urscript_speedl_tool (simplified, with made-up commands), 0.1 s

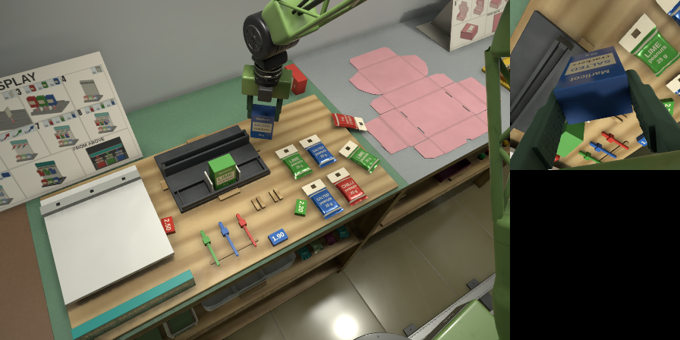R 52 636 615, 0 100 0, 99 0 -11, 59. Base. Camera 806, 4 82 57, 100 -5 0

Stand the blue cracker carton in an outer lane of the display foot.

speedl(in_tool([-0.090, -0.037, -0.002, 0.00, 0.01, -0.70]), a=5)
rq_move(126)
set_base([0.000, 0.000, 0.00])
